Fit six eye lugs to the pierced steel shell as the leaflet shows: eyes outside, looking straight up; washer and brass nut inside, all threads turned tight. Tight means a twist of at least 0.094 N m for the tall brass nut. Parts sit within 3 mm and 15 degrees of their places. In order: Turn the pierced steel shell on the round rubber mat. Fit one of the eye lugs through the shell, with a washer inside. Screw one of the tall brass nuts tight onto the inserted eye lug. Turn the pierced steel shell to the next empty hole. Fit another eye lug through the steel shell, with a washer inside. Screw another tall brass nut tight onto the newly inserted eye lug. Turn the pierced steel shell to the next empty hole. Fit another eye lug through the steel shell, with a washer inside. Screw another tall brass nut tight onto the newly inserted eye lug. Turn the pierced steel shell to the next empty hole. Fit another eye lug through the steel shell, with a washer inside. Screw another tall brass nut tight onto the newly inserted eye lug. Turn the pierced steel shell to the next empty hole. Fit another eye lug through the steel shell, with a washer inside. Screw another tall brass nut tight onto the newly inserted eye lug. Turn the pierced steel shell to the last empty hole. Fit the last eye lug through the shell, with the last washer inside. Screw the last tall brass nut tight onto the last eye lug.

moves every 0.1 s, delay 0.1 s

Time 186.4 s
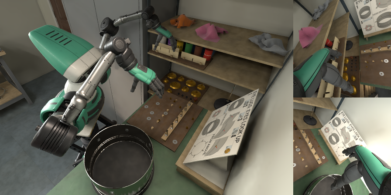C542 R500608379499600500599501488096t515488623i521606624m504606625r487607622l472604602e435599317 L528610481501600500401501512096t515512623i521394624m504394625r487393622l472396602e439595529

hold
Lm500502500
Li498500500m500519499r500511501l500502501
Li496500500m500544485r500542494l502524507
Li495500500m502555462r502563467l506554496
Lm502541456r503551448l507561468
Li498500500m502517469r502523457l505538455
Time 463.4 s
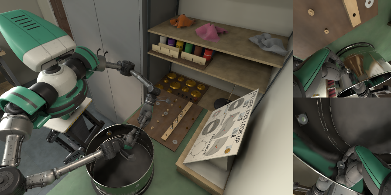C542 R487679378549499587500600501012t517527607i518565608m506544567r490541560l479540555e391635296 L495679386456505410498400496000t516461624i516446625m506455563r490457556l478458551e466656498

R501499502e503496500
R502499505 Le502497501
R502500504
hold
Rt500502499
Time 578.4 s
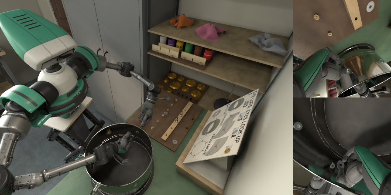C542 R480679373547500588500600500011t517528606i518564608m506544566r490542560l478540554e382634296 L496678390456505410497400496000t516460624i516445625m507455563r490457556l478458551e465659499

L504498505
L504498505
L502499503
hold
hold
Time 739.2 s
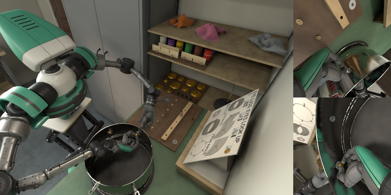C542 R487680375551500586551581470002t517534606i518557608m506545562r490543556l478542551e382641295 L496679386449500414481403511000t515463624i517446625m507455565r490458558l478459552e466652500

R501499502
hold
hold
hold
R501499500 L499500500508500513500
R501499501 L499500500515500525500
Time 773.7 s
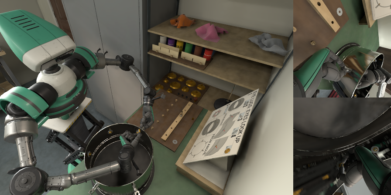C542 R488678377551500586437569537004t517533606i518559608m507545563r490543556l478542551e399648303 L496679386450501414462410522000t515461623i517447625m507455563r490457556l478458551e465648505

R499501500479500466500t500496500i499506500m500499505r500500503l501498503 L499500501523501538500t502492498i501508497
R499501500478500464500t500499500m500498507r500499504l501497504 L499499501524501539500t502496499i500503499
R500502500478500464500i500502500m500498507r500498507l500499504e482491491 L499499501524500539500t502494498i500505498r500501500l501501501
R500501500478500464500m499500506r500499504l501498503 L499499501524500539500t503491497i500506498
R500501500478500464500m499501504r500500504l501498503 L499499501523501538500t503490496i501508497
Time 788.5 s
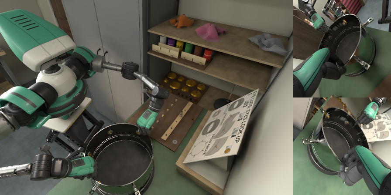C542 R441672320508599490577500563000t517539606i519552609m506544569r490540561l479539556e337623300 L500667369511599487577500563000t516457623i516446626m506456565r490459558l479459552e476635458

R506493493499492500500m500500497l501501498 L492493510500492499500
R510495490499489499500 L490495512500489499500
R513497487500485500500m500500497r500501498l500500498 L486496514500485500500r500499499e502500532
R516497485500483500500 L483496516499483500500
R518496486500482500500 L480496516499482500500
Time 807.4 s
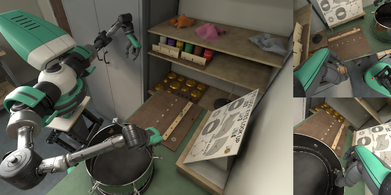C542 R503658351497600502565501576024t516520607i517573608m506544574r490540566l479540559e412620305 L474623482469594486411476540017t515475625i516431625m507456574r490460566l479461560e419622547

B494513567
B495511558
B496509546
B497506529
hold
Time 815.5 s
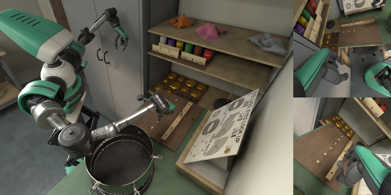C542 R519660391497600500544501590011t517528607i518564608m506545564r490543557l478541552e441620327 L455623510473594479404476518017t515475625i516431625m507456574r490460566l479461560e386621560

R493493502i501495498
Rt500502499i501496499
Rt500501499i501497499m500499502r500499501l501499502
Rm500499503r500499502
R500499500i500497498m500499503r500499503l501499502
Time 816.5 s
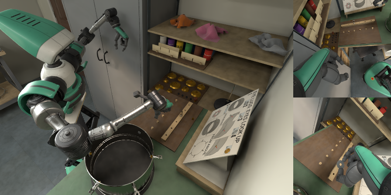C542 R516658392496600500543501590011t517528607i518564608m506544567r490542560l478540554e439619326 L455623510473594479404476518017t515475625i516431625m507456574r490460566l479461560e386621560

hold
B500499496
B501497484
B503493468
B504490452
B505487440
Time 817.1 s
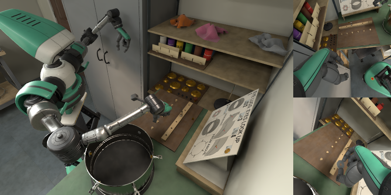C542 R514657382496600500549502587011t517528607i518564608m506544567r490542560l478540554e435619322 L460623504472594480406477524017t515475625i516431625m507456574r490460566l479461560e392621558

B505485432
B506485431
B505486434
B504488443
B503491456
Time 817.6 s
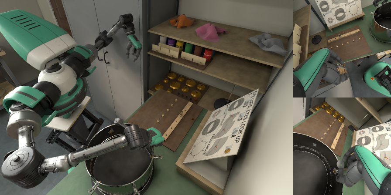C542 R502658343496600502568501573011t517528607i518564608m506544567r490542560l478540554e411619304 L478623475468594488414476545017t515475625i516431625m507456574r490460566l479461560e423621544

B503495473
hold
hold
hold
hold
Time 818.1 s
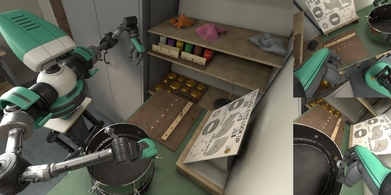C542 R497658334496600502573501569011t517528607i518564608m506544567r490542560l478540554e401619300 L482623467467594490417476551017t515475625i516431625m507456574r490460566l479461560e434621537

hold
hold
hold
hold
hold
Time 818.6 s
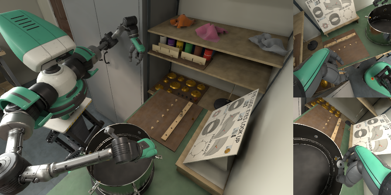C542 R497658334496600502573501569011t517528607i518564608m506544567r490542560l478540554e401619300 L482623466467594490417476551017t515475625i516431625m507456574r490460566l479461560e434621537

hold
R499500501501503501500 L505502497500500499500
R498500503502506503500 L511506493
R497499506504510505500 L520511488501501498500
R497499509506513507500 L527516485501502496500
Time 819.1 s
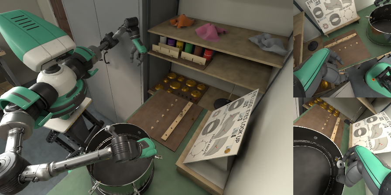C542 R496658335494600504576502565011t517528607i518564608m506544567r490542560l478540554e401619300 L485625465468594490417477551017t515475625i516431625m507456574r490460566l479461560e435622537

R496499511508518510500 L536521480501502495500
R495499513509521512500 L542524476501502494500
R493499514510523512500 L546527473501502493500
R493500515510524512500m500500501e495496498 L547527473501502493500
R492500515510524513500i501496498e494495499 L547527473501502493500
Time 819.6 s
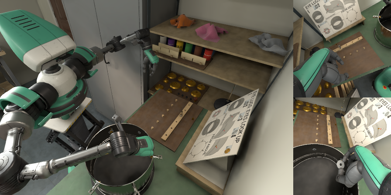C542 R493657342480595524593511535011t517528607i518564608m506544567r490542560l478540554e400618299 L506637454476597493417483553017t515475625i516431625m507456574r490460566l479461560e448624529

R492499515510524513500e496494499 L547527473501503492500
R492500514511524513500e494497498 L547528473501503492500
R492499515511524513500i500497499e494497498 L548527473501502492500
R492500515510524513500e494498498 L548528473501502493500
R491500515510524513500e495497498 L547527473501502492500e521507468
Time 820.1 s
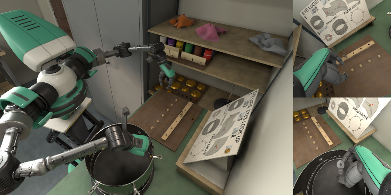C542 R488657351475582550595531498011t517528607i518564608m506544567r490542560l478540554e397616298 L531651440487599497418491557017t515475625i516431625m507456574r490460566l479461560e462629515

R491500514510524513500e494497498 L546528474501502492500e519505467
R491500515511524513500e494498498 L543527475501502493500
R491501515511524514500e494499498 L536530479501502494500
R491502514512523514500e494499498 L529531484501501494500
R492504512513522513500 L520532490
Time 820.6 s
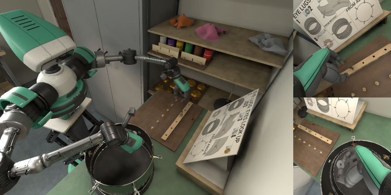C542 R484657360484565574577556468011t517528607i518564608m506544567r490542560l478540554e394615297 L553666428496600500420497560017t515475625i516431625m507456574r490460566l479461560e472633498

R493507510515521513500 L512533494500500497500
R494512507516521513500 L505531497
R495516505517520512500 L502525499
R497519502518520512500 L500518500
R498521500518519512500 L500512500
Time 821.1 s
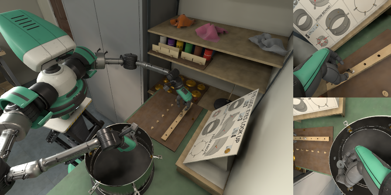C542 R482661364503540591547580463011t517528607i518564608m506544567r490542560l478540554e390618295 L557681426500600500420500560017t515475625i516431625m507456574r490460566l479461560e473639492

R498521500518519512500 L500506500
R497521501518520512500
R497521501518520512500
R497521502518519511500e491508498
R498519504516517510500
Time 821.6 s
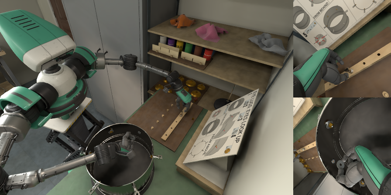C542 R482671365530513594516597481011t517528607i518564608m506544567r490542560l478540554e385625294 L557684426500600500420500560017t515475625i516431625m507456574r490460566l479461560e472641493

R498516507513515509500
R498514510510511507500t499501499
R498510513508508505500
R498507514505505503500
R499504513
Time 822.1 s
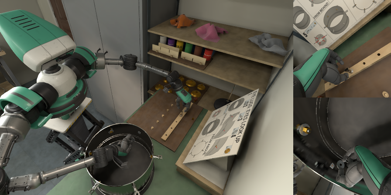C542 R482678370550500587501600500011t517528607i518564608m506544568r490542560l478540554e384628294 L557684426500600500420500560017t515475625i516431625m507456574r490460566l479461560e472641493

R499503511
R500501507
R500500503
hold
hold
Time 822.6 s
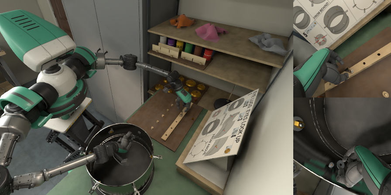C542 R481679373550500586500600500011t517528607i518564608m506544567r490542560l478540554e385628294 L557684426500600500420500560017t515475625i516431625m507456574r490460566l479461560e472641493

hold
hold
R500500500
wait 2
L500503500t500497500i499503501
L500508500500499500500t501491498i501506499r500500499l500500499
L500512499t500498500i500501500r500501500l501500500
L500513499i500501500
L500512500i499499501
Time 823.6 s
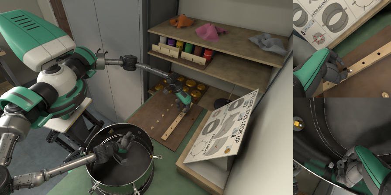C542 R481679373550500586500600500011t517528607i518564608m506544568r490542560l478540554e385628294 L558687426500600500419500559010t515471624i516434625m507456574r490460566l479461559e472642492

L500509500t500501500
Lr500499500
hold
hold
Lt500495500i500506500
hold
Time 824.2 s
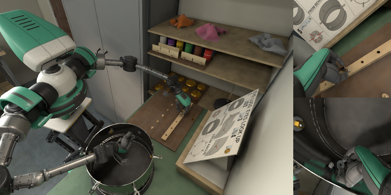C542 R481679373550500586500600500011t517528607i518564608m506544568r490542560l478540554e385628294 L558690426500600500419500559012t515472624i515434626m507456574r490460566l479461560e472643492

Lt500495500i501507500
Lt500495500i501507500
Lt500496500i501507500
Lt500496500i501507500
Lt500495500i501506499
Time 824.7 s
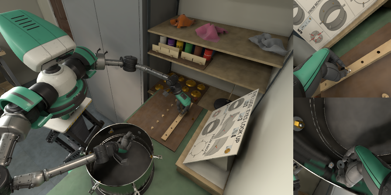C542 R481679373550500586500600500011t517528607i518564608m506544567r490542560l478540554e385628294 L558690426500600500419500559000t515465625i516444626m507456574r490460566l479461560e472643492

Lt500496499i501506498
Lt501490496i501509496m500500498r500500497l500499498
Lt502483493i502513494m500500497l500500497
Lt502482493i502511495m500500497r500500497
Li502509496m500500497r500500497l501500497
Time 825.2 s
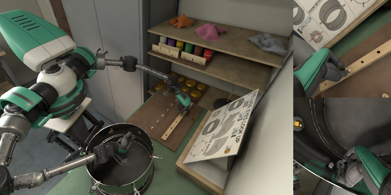C542 R481679373550500586500600500011t517528607i518564608m506544568r490542560l478540554e385628294 L558690426500600500419500559000t514466625i517451625m507456572r490460564l479461557e472643492

Lt503484495i501508496m500500497r500500497
Li501508496m500500497r500500497l501499498
Lt504484495i501508496m500500497r500500497l500500498
L499498500
L499497500i501507497m500500497r499499497l500500498
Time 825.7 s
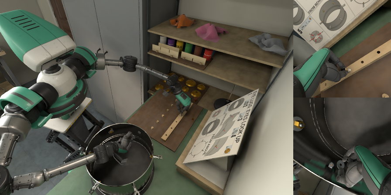C542 R481679373550500586500600500011t517528607i518564608m506544567r490542560l478540554e385628294 L558690426500600500419500559000t514466625i517451625m507456567r491460559l479460554e472643492

L500493501500500501500
L499490501500499502500
L498485501499498505500i501507497m500499498r500499499l500499499
L497481501498497509500
L495479502497495514500
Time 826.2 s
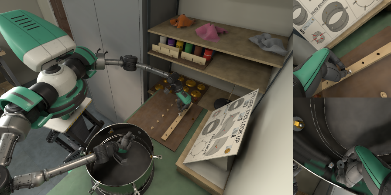C542 R481679373550500586500600500011t517528607i518564608m506544567r490542560l478540554e385628294 L557685426495600499418497558000t514466625i517451625m507456564r490459557l479460552e473642492

L493478501497494519500t504483495i501507497r500499499l500499499
L490480500496493523500
L486483498495492526500
L483489495495491528500
L481494493495490528500
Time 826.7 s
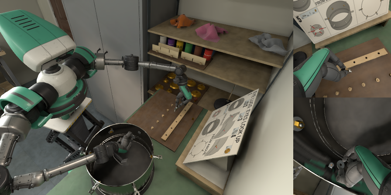C542 R481679373550500586500600500011t517528607i518564608m506544568r490542560l478540554e385628294 L550676425459590488418469549000t515466625i517451625m507455563r490458556l478458551e476636482

L478499490496490527500
L477501490497489526500
L475502489498487526500
L475503489498485525500
L474503489499483523500t504483494i501506497r500499500e499514517
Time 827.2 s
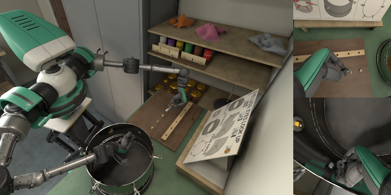C542 R481679373550500586500600500011t517528607i518564608m506544568r490542560l478540554e385628294 L537674419426560469432436537000t515466625i517451625m507455563r490458556l478458551e477634470

L474502490501482522500
L473502491502481522500
L473502490502480522500
L472503489502480522500
L472503489502480522500
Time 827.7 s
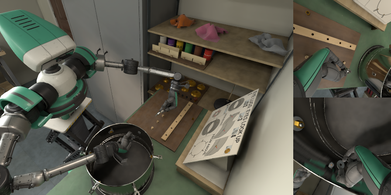C542 R481679373550500586500600500011t517528607i518564608m506544568r490542560l478540554e385628294 L524675412423530444454413516000t515465625i517450625m507455563r490457556l478458551e475643482

L472503489503480522500
L471502489502480521500
Rt501501499 L472502488502482520500
L474503487501484518500
L476504485501488514500
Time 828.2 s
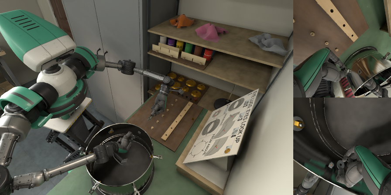C542 R481679373550500586500600500011t517528607i518564608m506544568r490542560l478540554e385628294 L510675405440507421487401502000t516465625i517450625m507455563r490457556l478458551e468652495

L479505483501491510500
L483505483500494506500
L488506485500497503500e499503500
L492505488
L495504491
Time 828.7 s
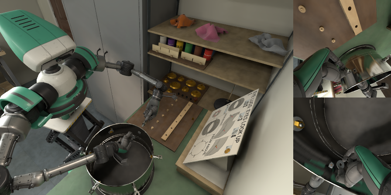C542 R481679373550500586500600500011t518528607i518564608m506544568r490542560l478540554e385628294 L502678396450500414500400500000t516465625i517450625m507455563r490457556l478458551e465656498

L496502495t504483494i501506497
L498501498
hold
hold
hold
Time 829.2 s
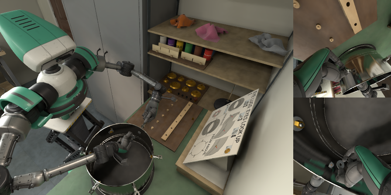C542 R481679373550500586500600500011t518528607i518564608m506544568r490542560l478540554e385628294 L501679395449500414500400500000t516465625i517450625m507455563r490457556l478458551e465657497

L503500497499502501500
L505500493498504501500
L504500490498504501500
L502500490499503501500
L498500493
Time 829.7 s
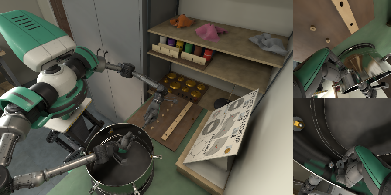C542 R481679373550500586500600500011t518528607i518564608m506544567r490542560l478540554e385628294 L502679392446497416501400502000t517465625i517450625m507455563r490457556l478458551e467657493

L496501496
hold
L499500500
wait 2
L499500499
L497501498
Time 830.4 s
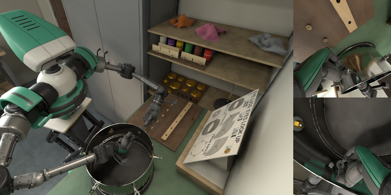C542 R481679373550500586500600500011t518528607i518564608m506544568r490542560l478540554e385628294 L501679390445497417502400502000t517465624i517450625m507455563r490457556l478458551e467658491

L495502497
L495501497
L495501496
L496500496
L497500496
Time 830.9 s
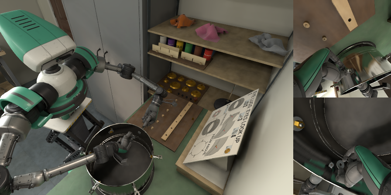C542 R481679373550500586500600500011t518528607i518564608m506544567r490542560l478540554e385628294 L499680389445497417502400502000t517465624i517450625m507455563r490457556l478458551e467658491

L498499497t502483494i501507497
hold
hold
hold
L499500498
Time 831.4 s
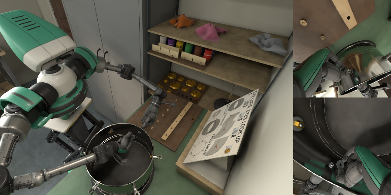C542 R481679373550500586500600500011t518528607i518564608m506544567r490542560l478540554e385628294 L498680387445497417502400502000t516465624i517450625m507455563r490457556l478458551e467659491

L498499496
L497499495
L497499496
hold
hold
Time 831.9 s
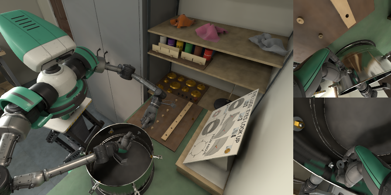C542 R481679373550500586500600500011t518528607i518564608m506544567r490542560l478540554e385628294 L497680386445497417502400502000t516465624i517450625m507455563r490457556l478458551e467659490

hold
R505498501500502500500
R511497502500504500500
R514496502500504500500
R513496502501504500500
R508498504
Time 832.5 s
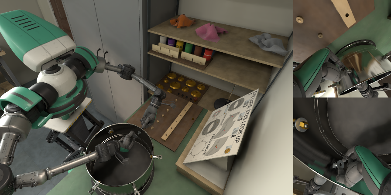C542 R485679374554500584500600500011t518528607i518564608m506544568r490542560l478540554e388627295 L497680386445497417502400502000t516465624i517450625m507455563r490457556l478458551e467659490

R503501505500501500500
R501502504
R501501504
R500501503
R500501503
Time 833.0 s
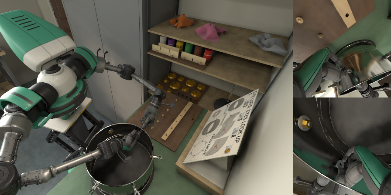C542 R488679376555499583500600501011t518528607i518564608m506544567r490542560l478540554e391627295 L497680386445497417502400502000t516465624i517450625m507455563r490457556l478458551e467659490

R500501503
R500501503
R500501503
hold
R501500502
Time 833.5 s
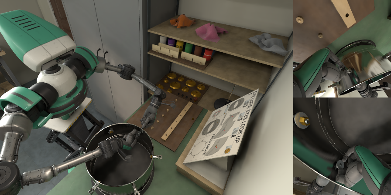C542 R488679377556499583500600501011t518528607i518564608m506544567r490542560l478540554e392627296 L497680386445497417502400502000t516465624i517450625m507455563r490457556l478458551e467659490

R502499503
hold
hold
hold
R501500502
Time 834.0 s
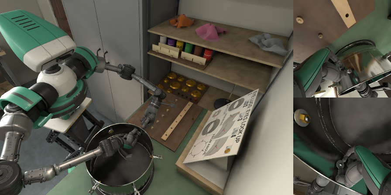C542 R488679378555499583500600500011t518528607i518564608m506544568r490542560l478540554e393627296 L497680386445497417502400502000t516465624i517450625m507455563r490457556l478458551e467659490

R503500505e506497502
Re506495502
hold
R500500502t499502499i501496498
Rm500500499
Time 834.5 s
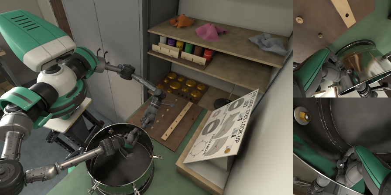C542 R489679379556499583500600500011t518528607i518564607m506544567r490542560l478540554e395626297 L497680385445497417502400502000t516465624i517450625m507455563r490457556l478458551e467659490

Ri501497499 Lt501487496i501505498
Rt500501500i500499500m500500499 Lt500496499i500502500
Rt500499500i500501500m500500501 Lt500501500i500499500
Rt500498500m500500501
Rt500497500i500502500 Lt501501500i500498501
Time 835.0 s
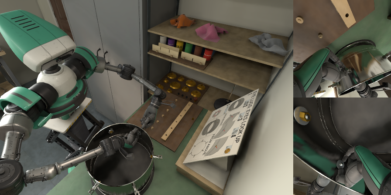C542 R489679379556499583500600501011t518528606i518564607m506544567r490542560l478540554e395626297 L497680386445497417502400502000t515467625i517450625m507455563r490457556l478458551e467659490

Rt500496501i499504501 Lt500501499i499496501
Rt499494502i498507501m500500501r500500501l500500501 Lt500504499i498491501m500500502r500501501l500501501
Rt499494501i498508501m500500504r500500502l500500502 Lt500510499i497479500m500501505r500500503
Rt499495500i499507500m500500505r500500503 Lt500513500i498476498m500500506r500501504l500501504
Ri499505500m500500504l500500502 L500500500t500507500i499481498m500500506
